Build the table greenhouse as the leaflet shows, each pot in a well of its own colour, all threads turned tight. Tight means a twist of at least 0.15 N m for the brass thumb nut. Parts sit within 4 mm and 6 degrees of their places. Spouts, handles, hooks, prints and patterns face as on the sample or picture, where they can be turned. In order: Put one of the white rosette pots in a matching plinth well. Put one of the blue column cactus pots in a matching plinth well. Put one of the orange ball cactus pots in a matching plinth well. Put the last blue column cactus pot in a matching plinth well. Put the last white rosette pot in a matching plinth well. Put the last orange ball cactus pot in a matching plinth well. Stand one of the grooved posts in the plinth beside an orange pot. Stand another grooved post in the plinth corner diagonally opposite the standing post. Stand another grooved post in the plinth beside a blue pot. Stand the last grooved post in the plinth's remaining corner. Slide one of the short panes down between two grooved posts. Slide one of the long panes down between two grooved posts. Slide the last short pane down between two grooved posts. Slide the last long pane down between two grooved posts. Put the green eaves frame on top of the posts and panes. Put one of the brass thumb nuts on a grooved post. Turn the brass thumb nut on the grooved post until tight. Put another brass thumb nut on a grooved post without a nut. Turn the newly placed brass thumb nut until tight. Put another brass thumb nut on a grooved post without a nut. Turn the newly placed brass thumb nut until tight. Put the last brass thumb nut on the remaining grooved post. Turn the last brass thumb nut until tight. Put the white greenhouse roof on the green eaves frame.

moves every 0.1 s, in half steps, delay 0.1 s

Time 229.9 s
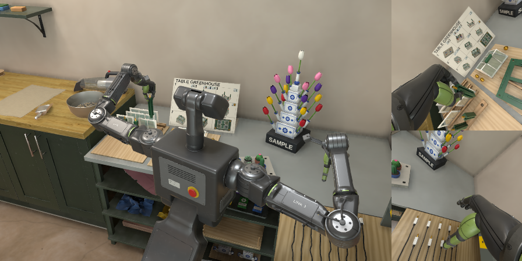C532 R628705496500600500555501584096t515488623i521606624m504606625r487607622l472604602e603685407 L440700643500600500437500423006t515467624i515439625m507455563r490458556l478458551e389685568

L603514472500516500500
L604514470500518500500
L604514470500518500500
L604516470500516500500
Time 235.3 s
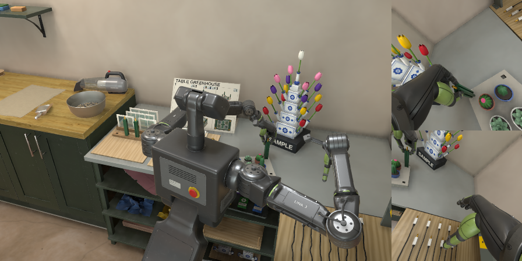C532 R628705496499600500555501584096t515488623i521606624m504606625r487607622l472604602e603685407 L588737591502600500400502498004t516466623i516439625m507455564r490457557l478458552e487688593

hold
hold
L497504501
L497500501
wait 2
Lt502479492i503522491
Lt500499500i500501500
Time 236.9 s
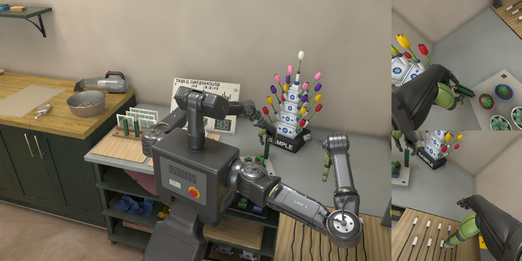C532 R628705496499600500555501584096t515488623i521606624m504606625r487607622l472604602e603685407 L588737592501600500400501498019t515477624i515430625m507457571r490460563l478461556e487688593

L490448502m500500502r500500502e493466501
L479430508500496500500m499499502r500500502l501500502
L457428519500492500500
L433438530500486500500l501500501
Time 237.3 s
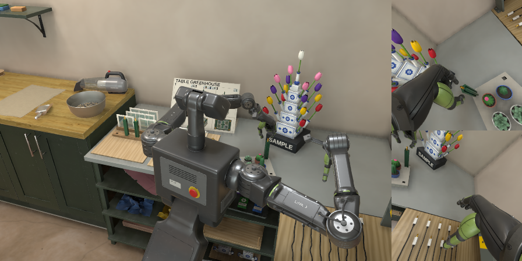C532 R628705496499600500555501584096t515488623i521606624m504606625r487607622l472604602e603685407 L584724594502600500400502495019t515477624i515430625m506457574r490460566l479461559e483680595

L414456538500482500500l500500501
L407474541500482500500
L404490542500482500500e410490516
L402498541499480502500e407490510
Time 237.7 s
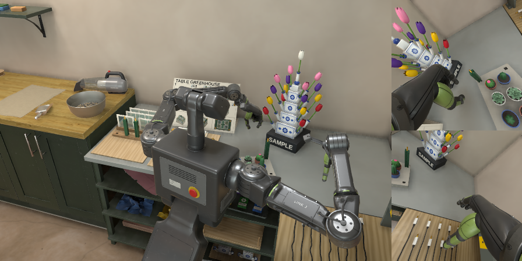C532 R628705496499600500555501584096t515488623i521606624m504606625r487607622l472604602e603685407 L567718601502600501402502483019t515477624i515430625m506456574r490460566l478461559e469678599

L400500540499480502500
L400500540499480502500
L400500540500480500500
L401502538500480500500
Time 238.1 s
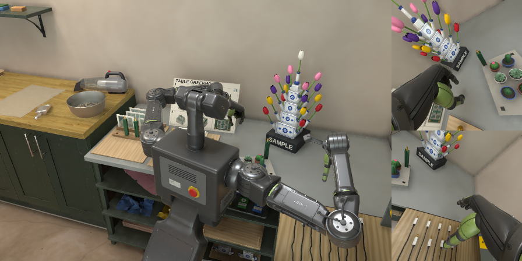C532 R628705496499600500555501584096t515488623i521606624m504606625r487607622l472604602e603685407 L544718611502600501406502466019t515477624i515430625m506456574r490460566l478461559e444678600

L399502538499480502500e416502484
L399500538499480502500e418498478
L397500537500480500500
L398500535500480500500
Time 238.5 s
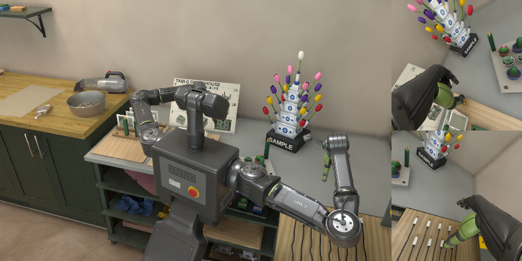C532 R628705496499600500555501584096t515488623i521606624m504606625r487607622l472604602e603685407 L522719620501600501412501452019t515477624i515430625m506456574r490460566l478461559e425679595

L396500534499480502500
L396502534499480502500
L397502532499482502500
L398502530499482502500
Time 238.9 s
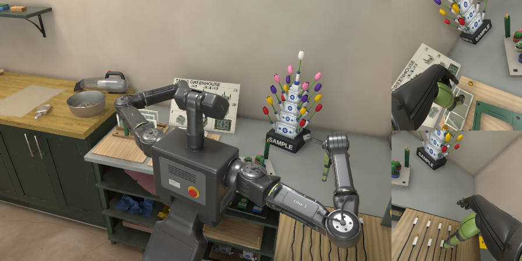C532 R628705496499600500555501584096t515488623i521606624m504606625r487607622l472604602e603685407 L500719627500600500420501440019t515477624i515430625m506456574r490460566l478461559e409682587

L398502530500480500500
L398502530500480500500
L397500528499480502500
L397500528499480502500
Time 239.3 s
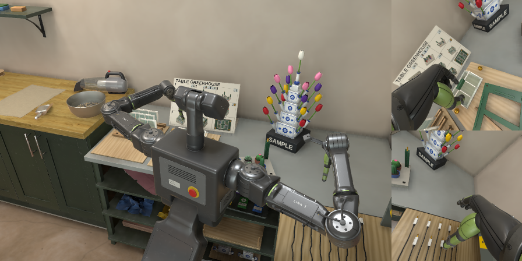C532 R628705496499600500555501584096t515488623i521606624m504606625r487607622l472604602e603685407 L480720633500600500429500430019t515477624i515430625m506456574r490460566l478461559e400684579

L399502527500480500500
L396502525500480500500
L396502525499480502500
L397500523499480502500
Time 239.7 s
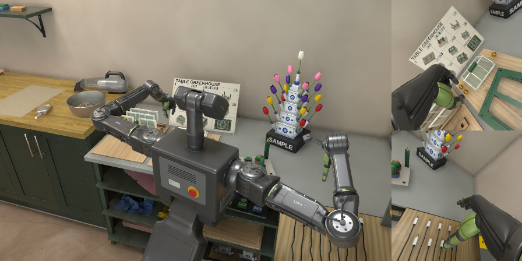C532 R628705496500600500555500584096t515488623i521606624m504606625r487607622l472604602e603685407 L455720639500600500442500419019t515477624i515430625m506456574r490460566l478461559e389686567

L399500522500480500500
Re501500498 L397502522500480500500e480512465
L397504522499480502500e483512469
L396504521499480502500e487508470
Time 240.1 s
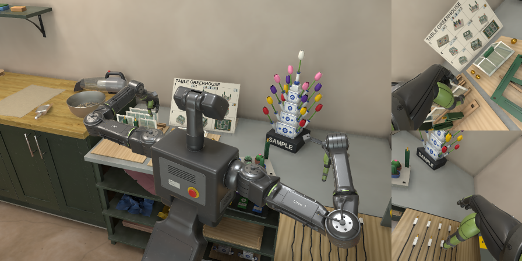C532 R628705496500600500555501584096t515488623i521606624m504606625r487607622l472604602e603685407 L432721644500600500455500411019t515477624i515430625m506456574r490460566l478461559e384688559

L403506518500482500500e489506476
L410512516500484500500e493508482
L427518513499486502500
L453522508501490503500
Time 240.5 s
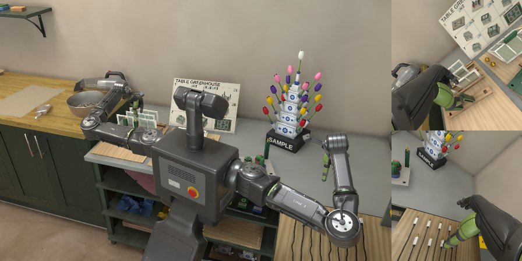C532 R627705496500600500555500584096t515488623i521606624m504606625r487607622l472604602e603684407 L413723647500600499466499406019t515477624i515430625m506456574r490460566l478461559e382690555

L476520505
L490510502500498500500
L500500500
hold
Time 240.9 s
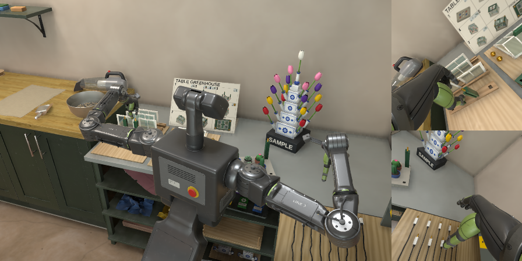C532 R627705496500600500555500584096t515488623i521606624m504606625r487607622l472604602e603685407 L409726647500600499468499405019t515477624i515430625m506456574r490460566l478461559e381690554

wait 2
L504498502
L506498501
L506500501
hold
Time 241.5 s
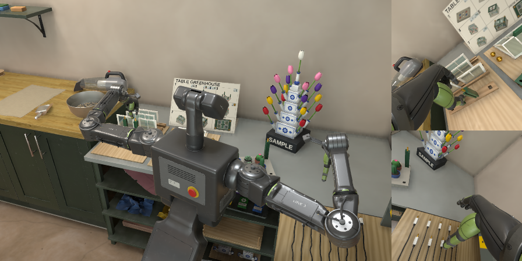C532 R627705496500600500555500584096t515488623i521606624m504606625r487607622l472604602e603685407 L410726647500600499468499405019t515477624i515430625m506456574r490460566l478461559e381690554

hold
L502510501
L503524503
L501536503502502501500
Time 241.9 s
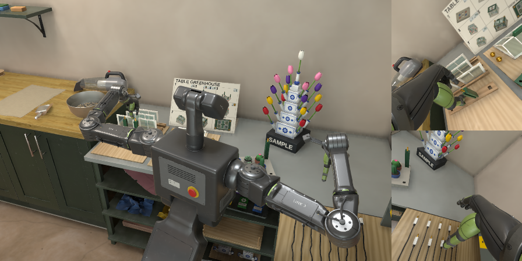C532 R628705496500600500555500584096t515488623i521606624m504606625r487607622l472604602e603685407 L410727647500600499468499405019t515477624i515430625m506456574r490460566l478461559e381690554

L502542501
L502536501
L502526501
L502514501
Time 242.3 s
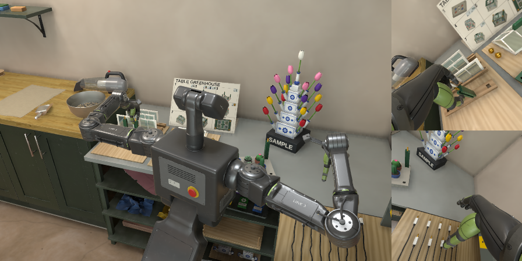C532 R627705496500600500555500584096t515488623i521606624m504606625r487607622l472604602e603685407 L410736648499600500467500405019t515477624i515430625m506456574r490460566l478461559e381690553

hold
hold
hold
Lt500496500i500504500
hold
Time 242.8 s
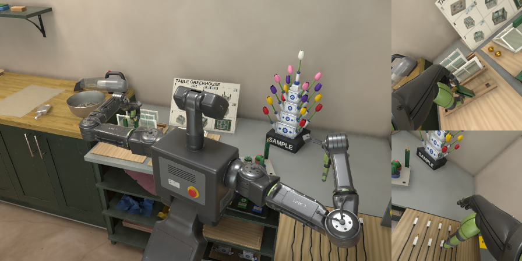C532 R627705496500600500555500584096t515488623i521606624m504606625r487607622l472604602e603685407 L410737648499600500467500405018t516476624i515430625m506456574r490460566l478461559e381690553

hold
Lt499497500i499504500
hold
Lt500497500i500504500
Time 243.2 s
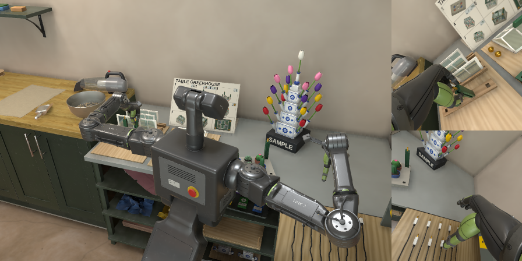C532 R627705496500600500555500584096t515488623i521606624m504606625r487607622l472604602e603685407 L410737648499600500467500405012t515472624i515434625m506456574r490460566l478461559e381690553

Lt500497500i500505500
Lt500497500
Lt500500501i500503500
Lt501496499i501505498m500500499r500500499
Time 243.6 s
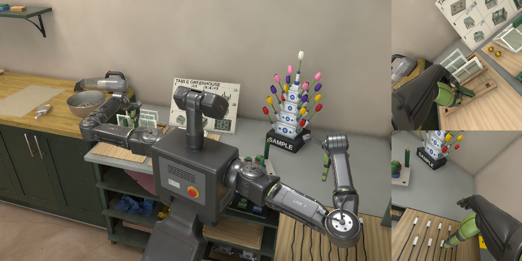C532 R628705496500600500555500584096t515488623i521606624m504606625r487607622l472604602e603685407 L410737648499600500467500405008t515470624i515438626m506456574r490460566l478461559e381690553

Lt501490497i502510497m500500497r500500497l501500498
Lt501486495i502513495
L500488500i502512496m500500497r500500497l501500497
L501470498t501486496i502513496m500500497r500500497
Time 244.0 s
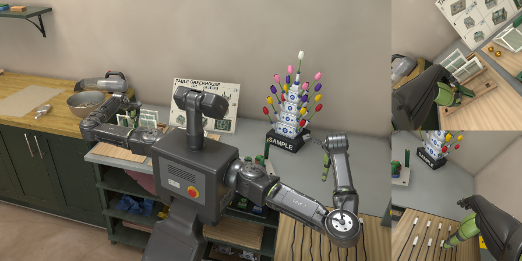C532 R627705496500600500555500584096t515488623i521606624m504606625r487607622l472604602e603685407 L410737648499600500467500405006t515469624i516440625m506456571r490460563l479461557e381690553

L501448498m500500497r500500497l500500498
L503426499m500500497r500500497l500500498
L509412499
L522404499497502501500m500500497r500499497l500499498
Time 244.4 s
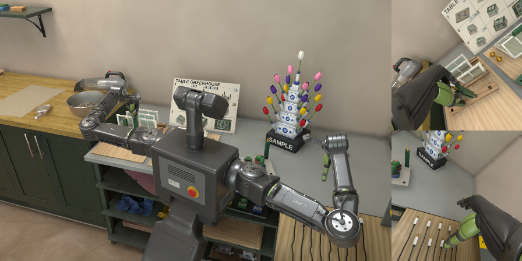C532 R627705496500600500555500584096t515488623i521606624m504606625r487607622l472604602e603685407 L411722648499600500468500405006t515468624i516439625m506456568r490460560l479460555e382689555

L545410497499508502500
L571430497500512500500m500500497r500499498l500499498
L591450495500514500500
L601470493500516500500m500500497r499499498l500499498
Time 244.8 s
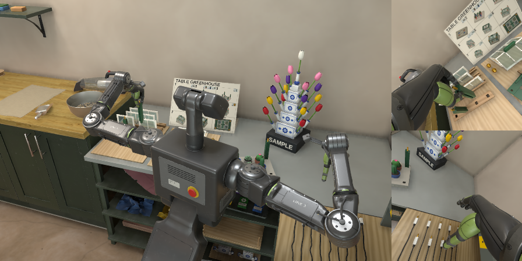C532 R628705496500600500555500584096t515488623i521606624m504606625r487607622l472604602e603685407 L424707647499600500461500408006t515468624i516439625m506456565r490459557l478459552e386687562

L607486489500518500500
L608494487498518499500
L607498484499518497500t502487496m500499500r500498500
L606498482501518498500
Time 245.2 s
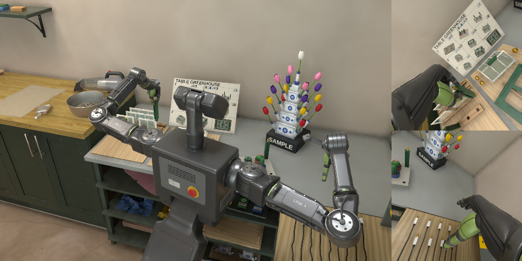C532 R628705496500600500555501584096t515488623i521606624m504606625r487607622l472604602e603685407 L444705645499600500450499413006t515468624i516439625m506456563r490458556l478458551e389685568

L604498479500518500500
L603498477500518500500e533488534
L602500474500518500500e533484534
L603498472500518500500
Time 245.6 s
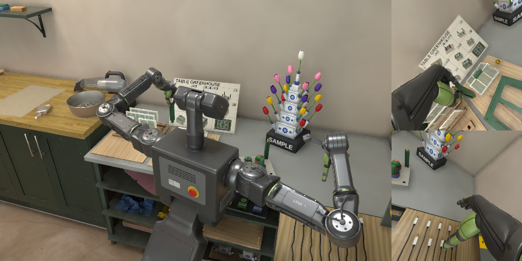C532 R628705496500600500555501584096t515488623i521606624m504606625r487607622l472604602e603685407 L469705639499600500437500422007t515468624i516439625m506455563r490457556l478458551e398682578

L602498470500518500500
L601498467501518498500
L600498464501518498500
L597498461500518500500
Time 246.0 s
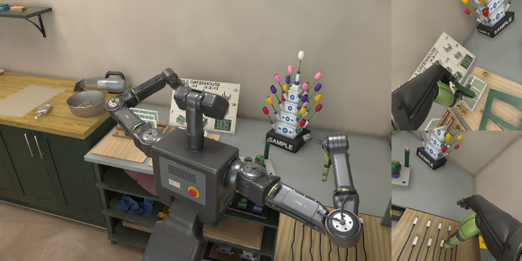C532 R628705496500600500555501584096t515488623i521606624m504606625r487607622l472604602e603685407 L492705632500600500427500431007t515468624i516439625m506455563r490457556l478458551e408680586

L596498458500518500500e556480532
L595498456500518500500
L594498453498518499500
L592498452498518499500
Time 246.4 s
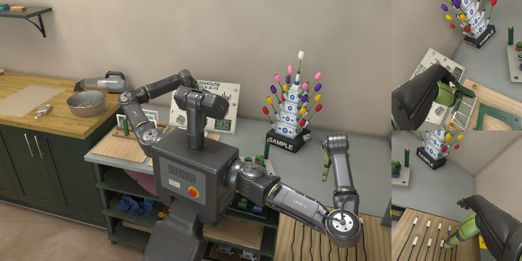C532 R628705496500600500555501584096t515488623i521606624m504606625r487607622l472604602e603685407 L513705623499600500419499442007t515468624i516439625m506455563r490457556l478458551e422676593

L591498450501518498500
L588498446501518498500
L587498444500518500500e569484516
L588498442500518500500e577482513
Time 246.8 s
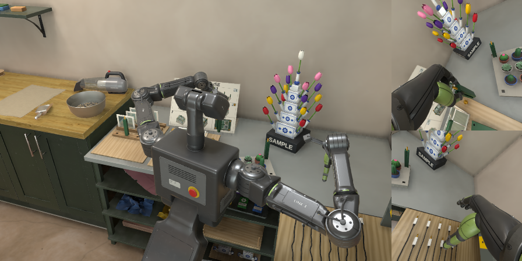C532 R628705496500600500555501584096t515488623i521606624m504606625r487607622l472604602e603685407 L533705611499600500411499454007t516468624i516439625m506455563r490457556l478458551e437674598

L584498440501518498500e579488510
L584500436501518498500e580492506
L580498434500518500500e578488501
L578498433498518499500
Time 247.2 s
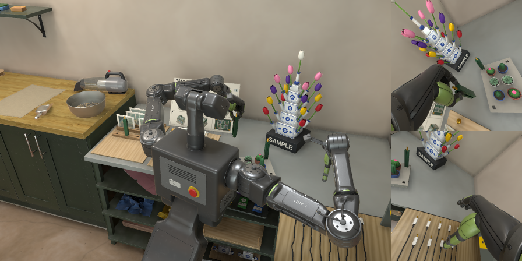C532 R628705496499600500555501584096t515488623i521606624m504606625r487607622l472604602e603685407 L550705599499600500407499465007t516468624i516439625m506455563r490457556l478458551e450672599

L577496433499518497500
L575498430501518498500
L572500428500518500500
L571500426500518500500e579488477
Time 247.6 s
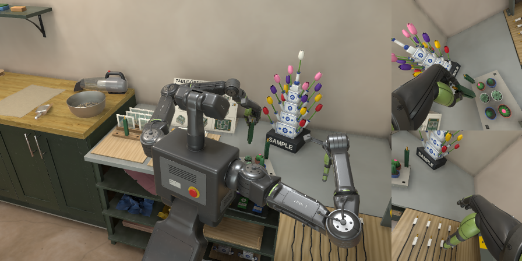C532 R628705496499600500555501584096t515488623i521606624m504606625r487607622l472604602e603685407 L567705584499600500403499478007t516468624i516439625m506455563r490457556l478458551e468670598

L569504425501516498500
L568514422501516498500
L561534428498516499500
L553552438498514499500
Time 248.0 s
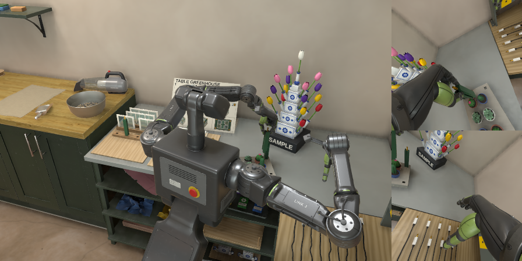C532 R628705496499600500555501584096t515488623i521606624m504606625r487607622l472604602e603685407 L584709566499600500400499492007t516468624i516439625m506455563r490457556l478458551e489671591

L537568455501510498500
L519578476e525534491
L506574492
L499556497
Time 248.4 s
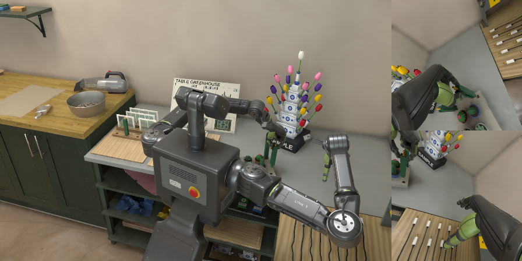C532 R628705496499600500555501584096t515488623i521606624m504606625r487607622l472604602e603685407 L590725560499600500400499496007t516468624i516439625m506455563r490457556l478458551e495678589

L496534498
L496514500
hold
hold
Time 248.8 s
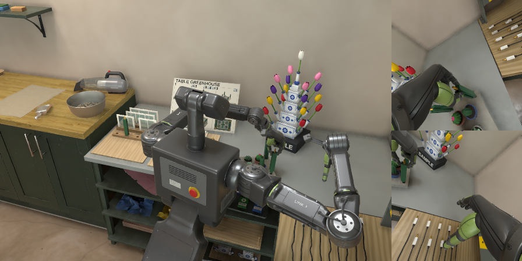C532 R628705496499600500555501584096t515488623i521606624m504606625r487607622l472604602e603685407 L590730560500600500400500496007t516468624i516439625m506455563r490457556l478458551e495681589

hold
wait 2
L494496499
hold
hold
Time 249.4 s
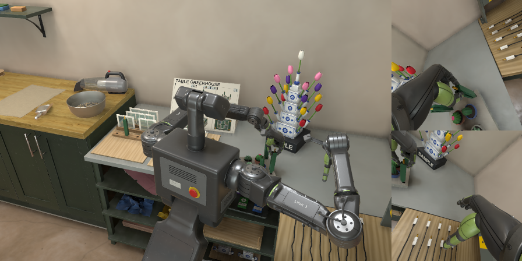C532 R628705496499600500555501584096t515488623i521606624m504606625r487607622l472604602e603685407 L590730560500600500400500496007t516468624i516439625m506455563r490457556l478458551e495681589

hold
L496504498496500500500
L496508500493500501500
L496510500
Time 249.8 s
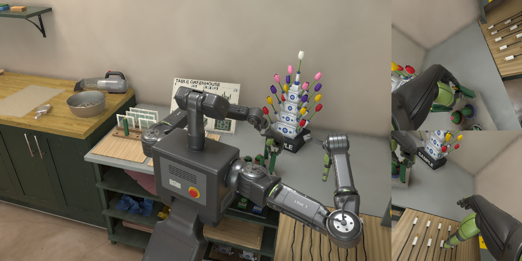C532 R628705496499600500555501584096t515488623i521606624m504606625r487607622l472604602e603685407 L589731560499600498400499496007t516468624i516439625m506455563r490457556l478458551e494682590

L497510501
L498512499
L498510499
L496510498
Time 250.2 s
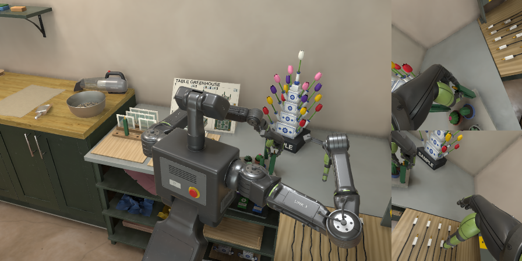C532 R628705496499600500555501584096t515488623i521606624m504606625r487607622l472604602e603685407 L590733560499600497400499496006t516468624i516439625m506455563r490457556l478458551e494683590

hold
hold
L496502500
L496498500
L496492498
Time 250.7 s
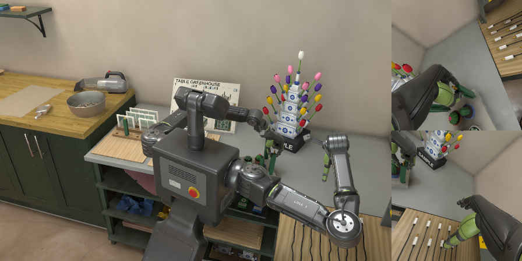C532 R628705496499600500555501584096t515488623i521606624m504606625r487607622l472604602e603685407 L589733560499600497400499496006t516468624i516439625m506455563r490457556l478458551e494683590

L496488498
hold
hold
hold
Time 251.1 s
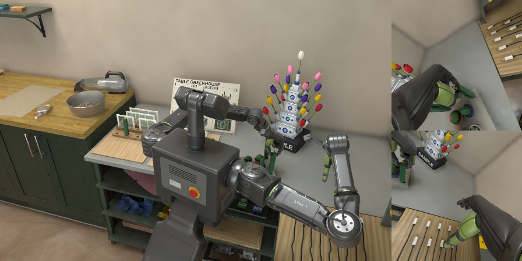C532 R628705496499600500555501584096t515488623i521606624m504606625r487607622l472604602e603685407 L589731560499600497400499496006t516468624i516439625m506455563r490457556l478458551e494683590

L497500501503504493500
L497502501507506488500
L496506498
L496506498502502496500
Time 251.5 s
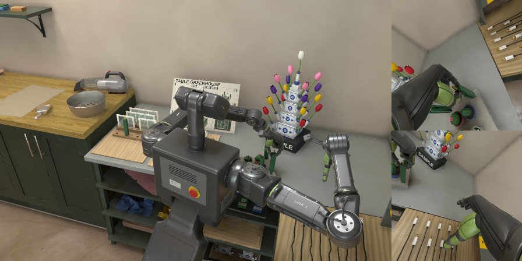C532 R628705496499600500555501584096t515488623i521606624m504606625r487607622l472604602e603685407 L589732560504600500400504499006t516468624i516439625m506455563r490457556l478458551e493684591

L498508499
L498506499
L496504498
hold
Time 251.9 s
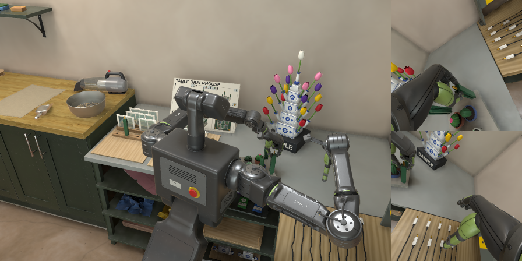C532 R628705496499600500555501584096t515488623i521606624m504606625r487607622l472604602e603685407 L590733560505600500400505500006t516468624i516439625m506455563r490457556l478458551e493685591

hold
hold
L497510501t503477492i504524490m500500501r500501500l501500501
L497518501t505464482i507536480r500501501
L496520500t506460479i509539476
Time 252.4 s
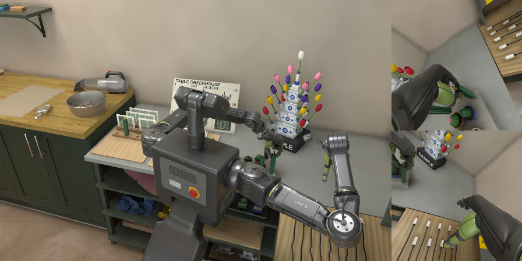C532 R628705496499600500555501584096t515488623i521606624m504606625r487607622l472604602e603685407 L590734560505600500400505500006t516467624i516439625m506455563r490457556l478458551e492686591

L496522500i509540476r500500499
L496518500m500500499l500500499e503504499
Lr500499499e503500499
Re502506501
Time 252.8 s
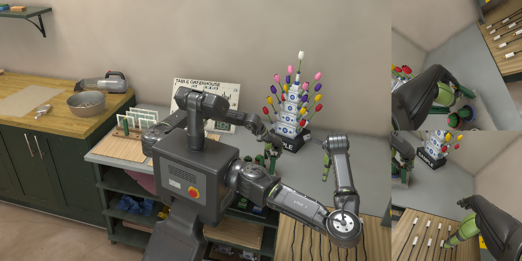C532 R628705496499600500555501584096t515488623i521606624m504606625r487607622l472604602e603685407 L589736559505600500400505500004t516466623i516439625m506455563r490457556l479458552e492686591

hold
hold
L497502501
L497498501
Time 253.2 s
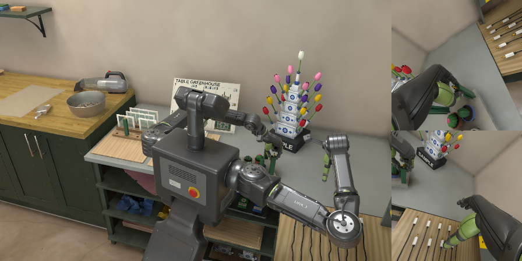C532 R628705496499600500555501584096t515488623i521606624m504606625r487607622l472604602e603685407 L589737559505600500400505500004t516466623i515439625m506455563r490457556l478458551e492686591

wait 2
L496498500
hold
Lt503470487i506532484
Lt501489497i502512497
Lt500501500i500499500
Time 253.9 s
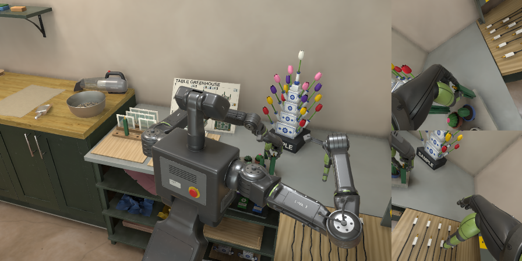C532 R628705496499600500555501584096t515488623i521606624m504606625r487607622l472604602e603685407 L589736560505600500400505500005t516467624i516439625m506455563r490457556l478458551e492686591

Lt500503500i499497500
Lt500504499i499495499
Lt499509500i499491499m500501505r500502503l500500503
Li500493500m500501504r500501503l500501503
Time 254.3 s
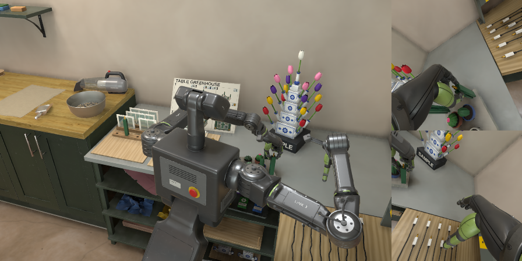C532 R628705496499600500555501584096t515488623i521606624m504606625r487607622l472604602e603685407 L589737560505600500400505500013t516472623i515433625m506455564r490457557l478459551e492686591

Lt499505501m500501507r500502507l501502506
L498494499i500500501m500501506r500500504l500501504
L498480499i500501500m500500506r500500504l500500503
L495460502t500499500m500500503r500500502l500500502
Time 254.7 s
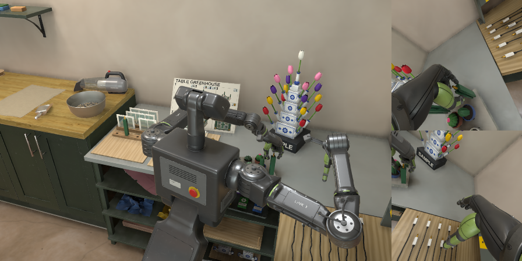C532 R628705496499600500555501584096t515488623i521606624m504606625r487607622l472604602e603685407 L589735560505600500400505500020t515477624i515429626m506457572r490458563l478460557e492686591

L486438512500498500500m500500502r500500502
L475428524500494500500e477454508
L457432545500490500500r500501501l501500501
L441446562500486500500m500499501
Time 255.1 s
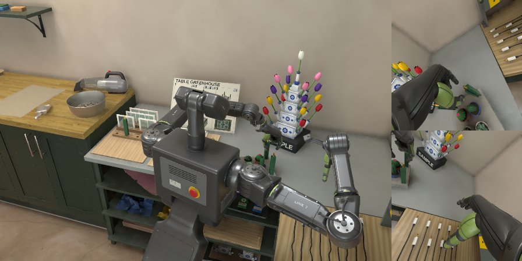C532 R628705496499600500555501584096t515488623i521606624m504606625r487607622l472604602e603686407 L586723564505600500400505497019t515477624i515430625m506457573r490459565l478460558e489680592

L433466571499484502500r500501501l500501501
L427482575499482502500
L425494575501480503500e424496520
L422498571501480503500e424496515
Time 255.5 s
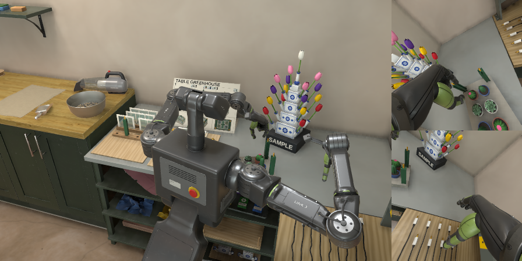C532 R628705496499600500555501584096t515488623i521606624m504606625r487607622l472604602e603686407 L569717581504600501402504482019t515477624i515430625m506456574r490460566l478461560e470676598

L421500568500482500500e417500512
L418502570500482500500
L416500571499482502500
L415500568499482502500
